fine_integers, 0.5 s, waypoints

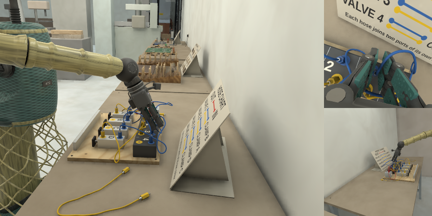R 850 -135 113, 43 19 -88, 39 -92 0, 12. Base. Camera 1202 -1001 501, -33 88 -33, 93 36 3
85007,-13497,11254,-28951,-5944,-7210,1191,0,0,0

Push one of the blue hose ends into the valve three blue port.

85094,-13419,9503,-28947,-5951,-7218,620,6,1,-4
